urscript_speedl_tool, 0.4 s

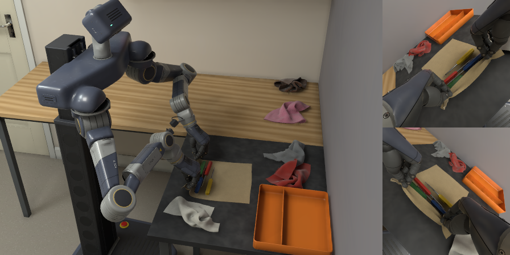R -27 1079 1312, -12 99 12, 99 12 3, 0, tips 13 49 122, 21 51 126, 3 51 125, -12 48 122, -27 49 110. L 6 1082 1472, -15 99 -6, -90 -11 42, 0, tips 12 -50 122, 22 -47 124, 2 -52 125, -12 -47 122, -28 -49 109. Base. Camera 1129, -1 54 84, 100 1 0

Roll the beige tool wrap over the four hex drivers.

speedl(in_tool([0.002, 0.003, -0.012, 0.01, 0.00, 0.04]), a=5) # right
rq_move(255) # right
set_thumb([0.000, 0.000, 0.000]) # right
set_index([0.000, 0.000, 0.000]) # right
set_middle([0.000, 0.000, 0.000]) # right
set_ring([0.000, 0.000, 0.000]) # right
set_little([0.000, 0.000, 0.000]) # right
speedl(in_tool([0.000, 0.000, 0.000, 0.00, 0.00, 0.00]), a=5) # left
rq_move(255) # left
set_thumb([0.000, 0.000, 0.000]) # left
set_index([0.000, 0.000, 0.000]) # left
set_middle([0.000, 0.000, 0.000]) # left
set_ring([0.000, 0.000, 0.000]) # left
set_little([0.000, 0.000, 0.000]) # left
set_base([0.000, 0.000, 0.000])
